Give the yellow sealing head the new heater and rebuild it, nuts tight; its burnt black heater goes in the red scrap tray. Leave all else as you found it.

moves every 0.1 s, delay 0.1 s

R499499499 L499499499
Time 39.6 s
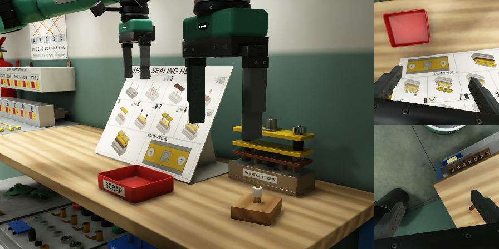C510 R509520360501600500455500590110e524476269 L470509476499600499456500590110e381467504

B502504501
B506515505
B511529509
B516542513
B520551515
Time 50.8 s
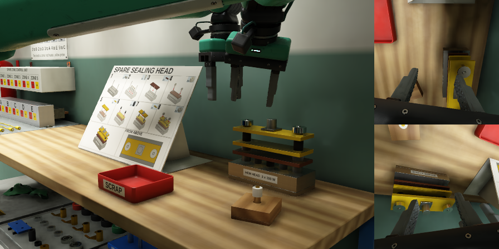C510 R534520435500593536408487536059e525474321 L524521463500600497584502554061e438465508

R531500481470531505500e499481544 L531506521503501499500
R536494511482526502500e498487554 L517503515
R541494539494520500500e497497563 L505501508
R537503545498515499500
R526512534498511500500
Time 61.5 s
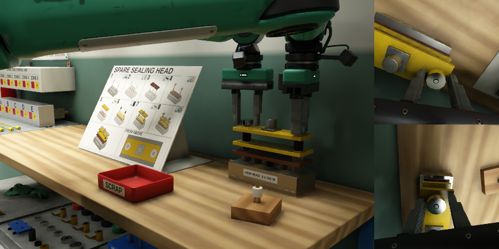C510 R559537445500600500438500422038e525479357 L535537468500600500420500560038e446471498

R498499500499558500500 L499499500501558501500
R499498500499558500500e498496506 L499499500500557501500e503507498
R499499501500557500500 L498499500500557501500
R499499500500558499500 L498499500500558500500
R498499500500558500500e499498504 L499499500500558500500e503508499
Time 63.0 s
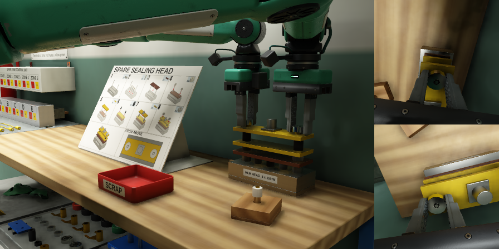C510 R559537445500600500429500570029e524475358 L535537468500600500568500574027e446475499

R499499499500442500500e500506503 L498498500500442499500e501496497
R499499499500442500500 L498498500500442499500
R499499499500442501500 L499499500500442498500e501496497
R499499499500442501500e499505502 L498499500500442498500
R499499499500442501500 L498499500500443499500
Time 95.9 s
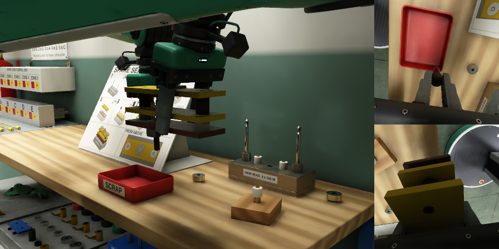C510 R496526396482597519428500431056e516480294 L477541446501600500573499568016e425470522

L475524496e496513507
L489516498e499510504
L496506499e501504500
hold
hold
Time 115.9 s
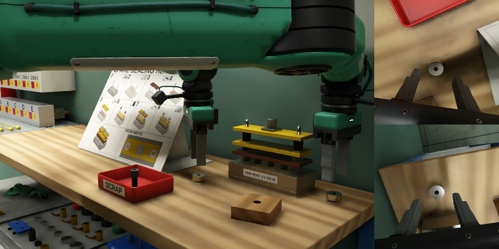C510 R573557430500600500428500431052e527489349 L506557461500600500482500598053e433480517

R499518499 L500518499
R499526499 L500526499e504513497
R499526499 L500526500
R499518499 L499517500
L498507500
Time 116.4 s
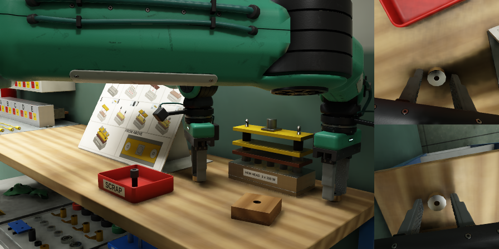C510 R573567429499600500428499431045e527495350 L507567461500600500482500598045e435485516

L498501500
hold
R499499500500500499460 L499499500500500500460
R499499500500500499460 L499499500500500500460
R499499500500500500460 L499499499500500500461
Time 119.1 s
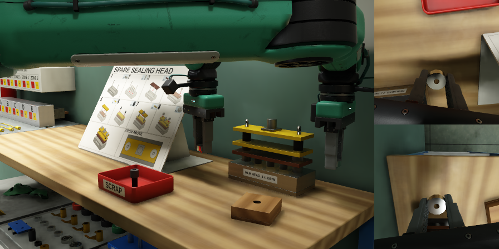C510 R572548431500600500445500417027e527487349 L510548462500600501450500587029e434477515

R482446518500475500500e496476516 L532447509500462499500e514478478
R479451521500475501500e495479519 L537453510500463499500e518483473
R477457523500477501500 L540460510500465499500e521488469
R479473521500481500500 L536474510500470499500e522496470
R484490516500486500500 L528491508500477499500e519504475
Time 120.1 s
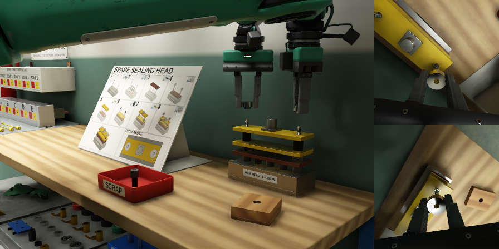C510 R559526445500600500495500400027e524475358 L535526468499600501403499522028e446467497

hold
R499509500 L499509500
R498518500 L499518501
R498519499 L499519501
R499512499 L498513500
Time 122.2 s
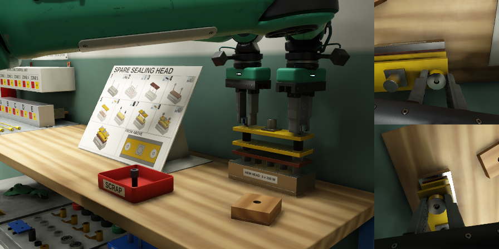C510 R559536445500600500417500445027e525479357 L535536468501600500461500592028e446475499

R499499499499558500500e498496505 L499500500501558501500e503506497
R499499499499558500500 L499500500501558501500
R499499499499558500500 L499500499501557501500
R499499499499558500500e498497506 L499500499501558500500e503505498
R499499499499557500500 L499500499501558500500
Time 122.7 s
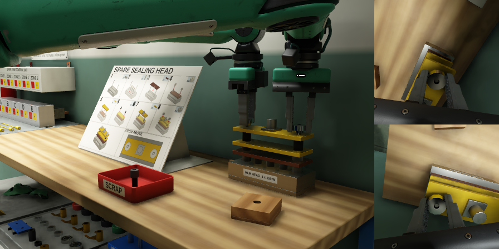C510 R559536445500600500411500545027e525477357 L535536468500600499560501580028e446478500

R499499499499558500500 L498500499501558500500
R499499499499550500511e498498506 L498500499501550500510e502504499
R499499499499512500500 L498500499500512500500
R499498500500469500500 L498500499500469500500
R499499500500447500500e500506504 L499500499500446499500e501498497
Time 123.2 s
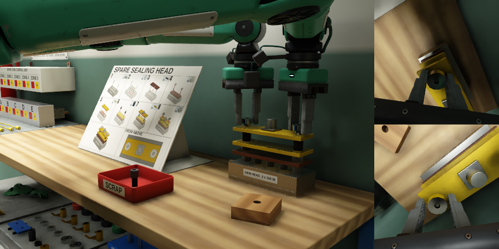C510 R559536445500600500469500595038e525475358 L535536468500600499599500513028e446478500

R499499500500442500500 L499500499500441499500
R498499500500442500500e500505505 L498500499500441499500
R498499500500442501500 L498499500499442499500
R499499500500442500500e500504504 L499499501499442499500e501497497
R499499500500443500500 L499499501499443499500
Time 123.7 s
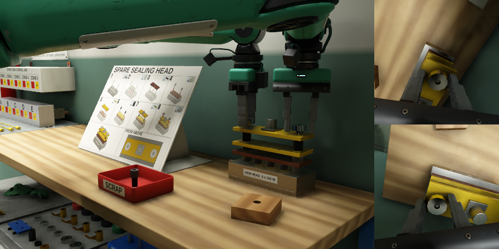C510 R559536445499600500401500514038e525478358 L535536468500600500532500595038e446477500

R499498499500442500500 L499498500500442500500
R499499499500442500500e500505503 L498499500500442500500e503498495
R499500500501442500500 L498499500500442499500
R498499500501442500500e500503503 L498498500499442499500e501495497
R498499500500443500500 L499499500499443499500
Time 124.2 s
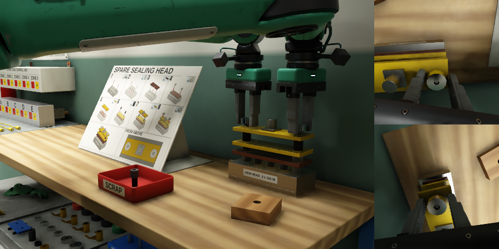C510 R559536445500600500431500428038e525479358 L535536468500600501442499581038e446474499

R499498500500451500462 L499499500500450499461
R499500500500489500500e499502504 L498499500500488500500e502501497
R499499500500531500500 L498499500500531500500
R499499499500553500500 L498499500500554500500
R499499499500558499500e499498504 L498499500500558501500e502506499
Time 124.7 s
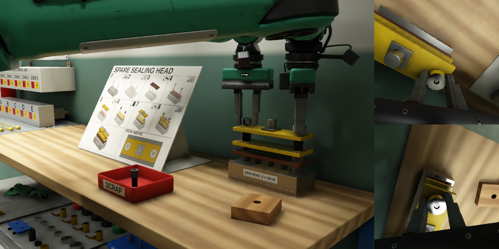C510 R559536445500600500464500407029e525480358 L535536468500600500414500552027e446473499

R499499499499558499500 L498499500501558501500
R499499499499557500500 L498499500501558501500
R499499500500558500500e499498505 L498499500501558501500e503508498
R499499500500558500500 L498499500501557501500
R499499500499558500500 L498499500501557501500
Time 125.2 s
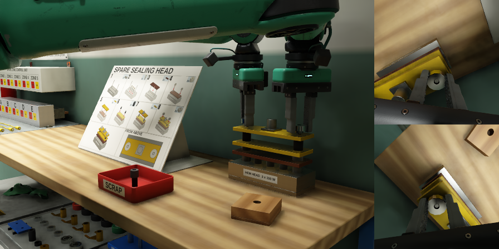C510 R559536445500600500401500484028e525478357 L535536468501600499502501600027e446476500

R499499500499557500500e498497505 L498499499501558501500e502505497
R499499500500558500500 L498499499501559500500
R500499500500557499500 L498499499501557500500
R500499500500558499500e498497505 L498499499501557500500e504505498
R500499499500551499510 L498499499501551500511
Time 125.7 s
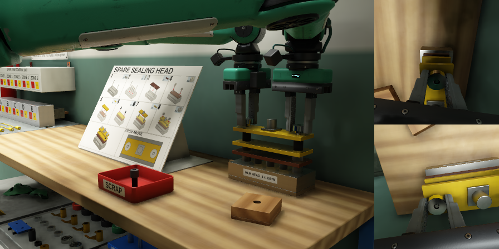C510 R559536445500600500436500577028e525477358 L535536468500600499587500549027e446479500

R500499499500512500500 L498499500501512500500
R499499500500469500500e500504504 L498499500501469500500e503499495
R498499500500447500500 L499499500500447499500
R498498500500443500500 L499499499500443499500e502497496
R499499500500442500500 L498499500499442499500
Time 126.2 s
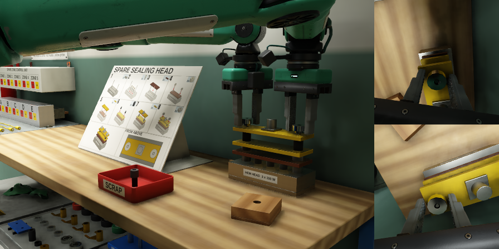C510 R559536445500600500428500570038e525477358 L535537468500600500582500558038e446478500

R499499500501442500500e500504504 L499498500499442499500e502497497
R499499500501442500500 L499499501499442500500
R499498500500442500500 L499499500500443500500e502498495
R499499499500442500500 L498499499500442500500
R498499500500442500500e500503503 L498499500500442499500e503496495
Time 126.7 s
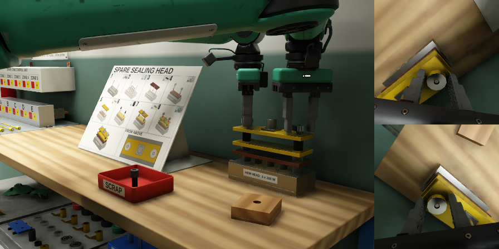C510 R559536445500600500401500483038e525478358 L535537468500600500501500600038e446476499

R498499500501442500500 L498499500499442499500
R498499500500442500500 L499498500499442499500
R499499499500443500500e500504503 L499499500500442499500e501498496
R499499500500450500462 L499500500500450499462
R499498500501488500500 L498499500500489500500
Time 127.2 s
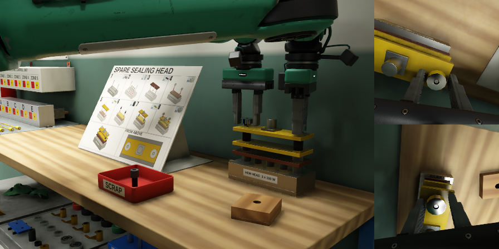C510 R559536445500600500465500406038e525480358 L535537468500600500414500551038e447474499

R498499500500531500500e499500504 L498499500500531500500e503503498
R498499499500553500500 L498499500500553500500
R498499499500558499500e500498505 L498499500500558501500
R498499500499559500500 L498499500501558501500
R498499500499558500500e498498505 L499499500501558501500
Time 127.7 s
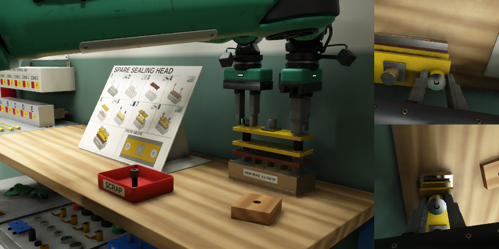C510 R559536445500600500430500429029e525479357 L535537468500600500443500582029e446474499

R499499500499558500500 L499499500501557501500e503505496
R499499500499557500500 L499499499501557501500
R499499500500558500500e499497505 L499499499501558500500
R499499500500558499500 L499499499501558500500
R499499500499558499500 L498499499501558500500e503505498
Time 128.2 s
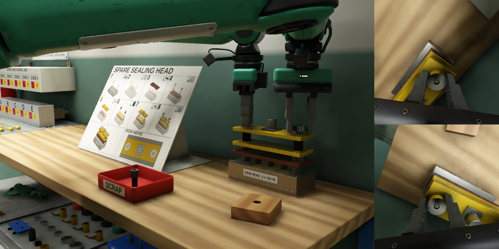C510 R559536445500600500403500525029e525477358 L535537468500600499543500590029e446477500

R500499500500558500500 L498499499501558500500
R500499500500557499500e499498505 L498499499501557500500
R500499500499553499500 L498499499501553500500
R500499500500535499500 L498499499501535500500
hold
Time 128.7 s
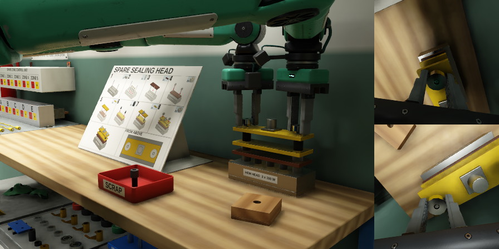C510 R559536445499600500471500596029e525476358 L535537468500600499599500511029e446480500

hold
hold
R500498499500477499510e499501505 L498498499500477500510e502496497
R500498499500454500509 L498497499500454500509
R500498499500442500500 L499497500500442499500
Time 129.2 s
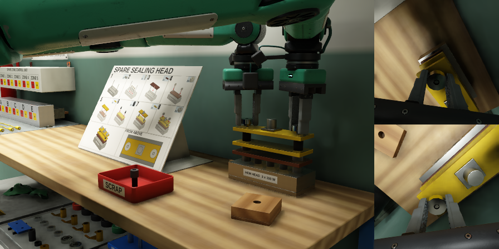C510 R559536445499600500472500596032e525475358 L535537468500600499600500510034e447479500

R499499500500442500500e500505504 L499499500500442499500e502498496
R499499500500442500500 L499500500500442499500
R499498500501443500500 L498499500499443499500e502497497
R499499499501442500500e500504502 L498499500499442499500
R499499500500442500500 L499498500499442499500
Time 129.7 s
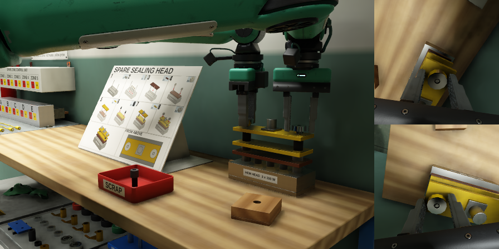C510 R559536445499600500401499514038e525478358 L535537468500600500532500595038e446476500

R499499500500442500500 L499498500499443500500
R498499500500442500500e500505503 L498499501500442500500e503498495
R499499500501443500500 L498500500500442500500
R499499500501443500500 L498499499500442499500e503495495
R499500499500443500500e499504502 L498499500499443499500
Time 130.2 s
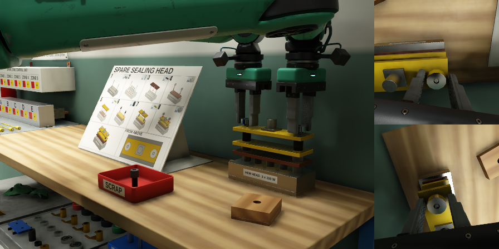C510 R559536445500600500438500421038e525480358 L535536468500600500434499575038e447474499

R499498500500450500462 L499498500500450499462
R498498500500488500500 L499499500500488499500
R498499499500531500500e499500503 L499499500500531500500e502505499
R498499499500553499500 L498499500500554501500
R498499500500558499500 L498499500500558501500
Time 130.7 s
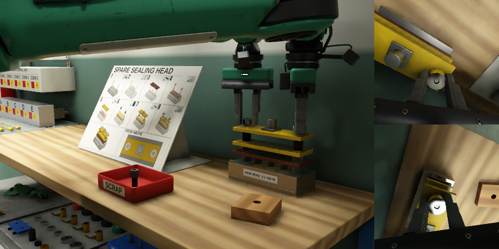C510 R559536445500600500465500406027e525480358 L535536468500600500414500552027e446473499

R498499500500559500500e499498505 L498499500500558501500e502507499
R498499500499558500500 L498499500501558501500
R498499500499557499500 L499499500501557501500
R499499500499558500500e499499506 L499499499501558501500e502506496
R499499500500558500500 L499499499501558501500
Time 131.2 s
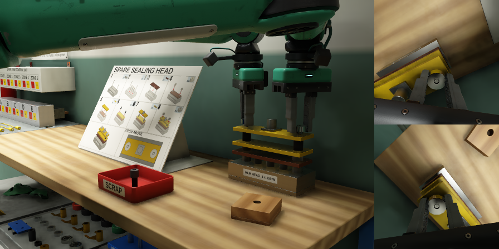C510 R559536445500600500401500484027e525479357 L535536468500600499502501600027e446477500

R499499500500558500500e499498505 L499499499501558501500
R500499500500558500500 L499499499501557500500
R500499500499558499500e498496506 L498499499501558500500e502504498
R500499500499558500500 L498499499501558500500
R500499500500550500511 L498499499501550500511
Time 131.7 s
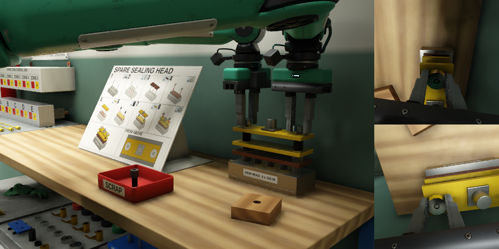C510 R559536445500600500437500577027e525476358 L535536468500600499587500549027e446479500

R500499500500511499500e499500505 L498499499501511500500e503501497
R500499499500469499500 L498499499501469500500
R499498500500447500500 L499498500500447499500e503496496
R499499499500443500500 L499499500500443499500
R498499500500443500500e500505504 L499499501500443499500
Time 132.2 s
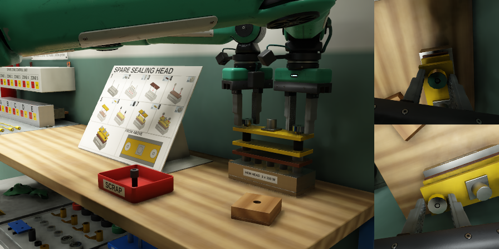C510 R559536445500600500436500577038e525476358 L535536468500600500587500550038e447478500

R498499500500442500500 L498500500500443499500
R499498500500442500500e499503505 L498499500499442499500e503498497
R499499499500442500500 L498499500499442499500
R499499500500442500500 L499498500499442499500e502496496
R499499500500442500500 L499499500499442500500
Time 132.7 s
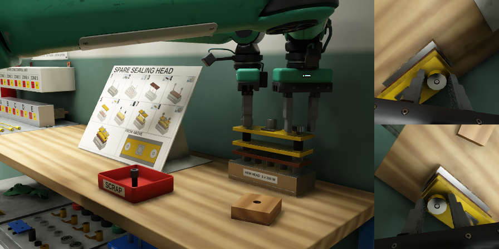C510 R559536445500600500401500483038e525478358 L535536468500600500501500600038e446476500

R498499500501443500500e500502503 L499499500500442500500
R499500499501443500500 L498500500500442499500
R499499500500443500500 L498498500500443499500e501497497
R498499500500450500462 L498499501499450499462
R498498501500488500500 L499499500500489500500e501501497
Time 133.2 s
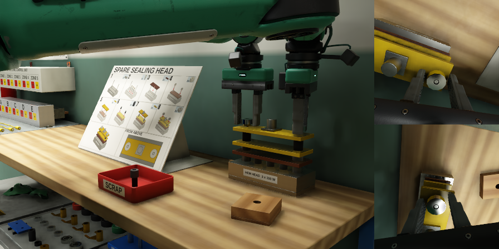C510 R559536445500600500474500403038e525480358 L535536468500600501410500543038e446473499

R499499499500530500500 L499499500500531500500
R499499499500553499500e499497504 L498499499500554500500e503506499
R499499499499558499500 L498499499500558501500
R499499499499559500500 L498499499501558501500
R499499499500558500500e499498505 L498499500501557501500e501506499
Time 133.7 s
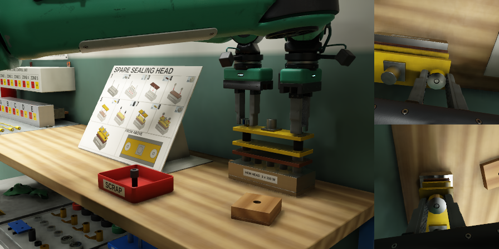C510 R559536445500600500430500429029e525479358 L535536468500600500443500582029e446475499

R499499499500558500500 L498499500501558501500
R499499499499558500500 L498499500501558501500
R499499499499558500500e499498506 L498499500501558501500e502505497
R499499499499558500500 L498499500501557501500
R499499499499558500500 L498499500502558501500
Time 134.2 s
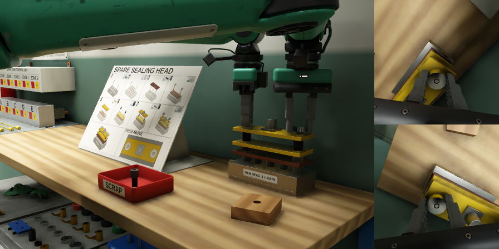C510 R559536445500600500406500535029e525477358 L535537468500600499552501586029e446478500

R499499499499558500500e499497505 L498499500502558500500e502505497
R499499499500558499500 L498499500501558500500
R500499499500550499510 L498499500501550500510
R500499499499511500509e499500505 L498499500501511500509e502500496
R499499499500469500500 L499499500500469499500
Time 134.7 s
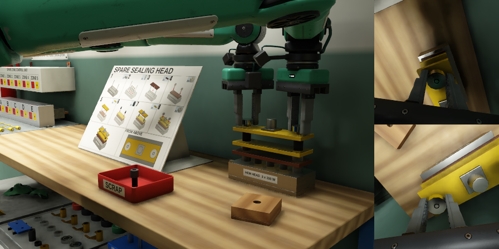C510 R559536445500600500473500596038e525476358 L535537468500600500600500509038e447479500

R498498500500447500500 L499498500500447499500
R499499500500443500500e500506504 L498499500499443499500e502499497
R499499501500442500500 L499499500499442499500
R498498500500442500500e500505505 L499499500499441499500
R498499500500442500500 L498499500500442500500
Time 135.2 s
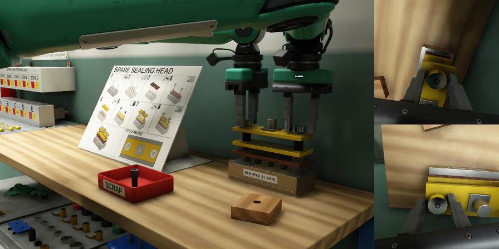C510 R559536445500600500410500544038e525477358 L535536468500600500560500580038e446478500

R499499499501442500500e500504503 L498499500500443500500e503495495
R499500499501443500500 L499499500500443499500
R499498500500443500500 L499498500499442499500
R498499500500442500500e499504505 L498499500499442499500e503499497
R499499501500450500462 L498500500499450499462
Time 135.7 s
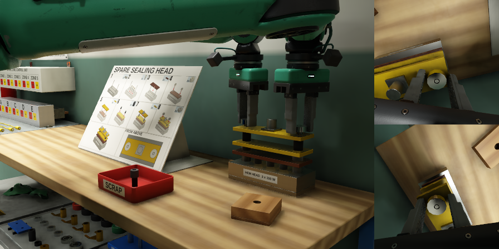C510 R559536445500600500417500445038e525480358 L535536468500600500461500592038e446475499

R499499500500489500500 L499499499500489500500
R498499500500531500500e499500504 L499499500500531501500e502504497
R498499500500553499500 L499499500500553500500
R499499500500557499500 L499499500500558500500
R499499500500557500500e499498504 L498499500501558501500e502507498
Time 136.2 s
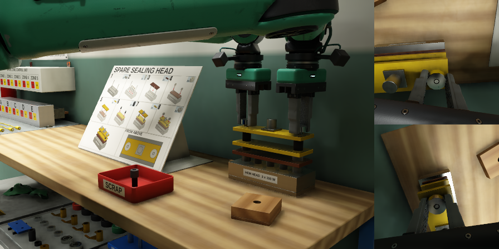C510 R559536445500600500416500445027e525479358 L535537468500600500461500592028e446475499

R499499500500558500500 L498499499501558501500
R499499500500558500500 L498499499501557501500e503506497
R499499500499559500500 L498499499501558501500
R499499500499558500500e498497506 L498499499501559500500e503504498
R500499500499557499500 L498499499501558500500
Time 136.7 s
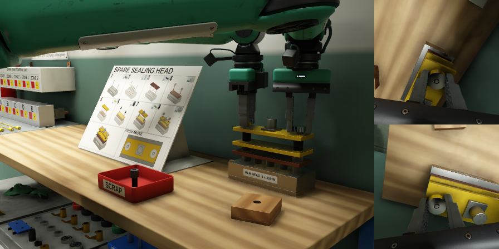C510 R559536445500600500411500545027e525478358 L535537468500600499560500580027e446478500

R500499500499558499500e498497505 L498499499501558501500
R500499500499554499500 L498499499501554501500
R500499499499535499500 L498499499501535500500
R500499499500514499500 L498499499500513500500
hold
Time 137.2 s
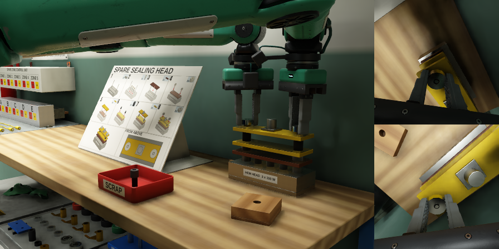C510 R559536445499600500481500598027e525476358 L535537468500600499600500501027e447480500

hold
R500499499500476499511e499501505 L498499500500477500511e503497497
R500499499500453500500 L498499500500453500500
R499499500500442500500 L499499500500442499500e503497496
R499499500500442500500e499505503 L499499500500442499500
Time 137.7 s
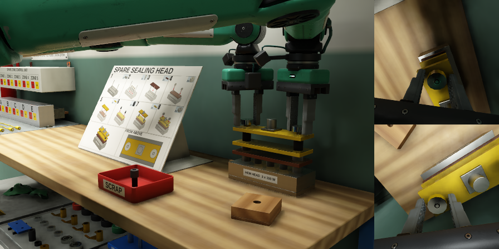C510 R559536445499600500454500589038e525476358 L535537468500600500595500530038e447479500

R499499500500442500500 L499498500500443499500
R499498500500443500500e500504503 L498499499499443499500e503499496
R498499500501443500500 L498499500499442499500
R499498500501442500500 L498499501499442499500e501497498
R499500499500442500500 L499499500499442500500
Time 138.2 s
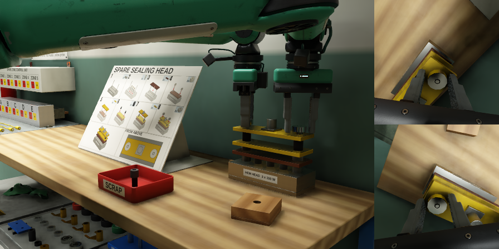C510 R559536445500600500400500504038e525478358 L535537468500600500522500598038e446477500

R499499500500442500500e499503504 L499499500499442500500e503497495
R499499500500442500500 L498499500500442499500
R499498500501443500500 L498498500500443499500
R498499500501443500500e500504503 L498499500500443499500e502498496
R499499500500450500462 L499500500499450500462
